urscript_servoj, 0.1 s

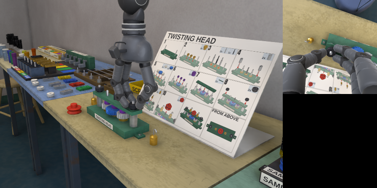R joints 125 27 -116 122 -67 21 72, 619 -71 98, 0 -1 -100, -36 93 -1, 16, tips 0 -20 176, 15 19 177, -15 18 177. Torso joints 467. Base. Camera 316 -657 334, 46 83 -31, 88 -48 0
servoj([2.1771, 0.4651, -2.0308, 2.1368, -1.1607, 0.3647, 1.2554])
rq_move(229)
set_thumb([0.000, -0.020, 0.176])
set_index([0.015, 0.019, 0.177])
set_middle([-0.015, 0.018, 0.177])
set_torso([0.467])
set_base([0.000, 0.000, 0.0000])

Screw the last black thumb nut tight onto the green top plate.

servoj([2.1742, 0.4669, -2.0190, 2.1388, -1.1703, 0.3611, 1.4796])
rq_move(253)
set_thumb([0.000, 0.005, 0.164])
set_index([0.015, -0.001, 0.169])
set_middle([-0.015, 0.000, 0.169])
set_torso([0.466])
set_base([0.000, 0.000, 0.0001])
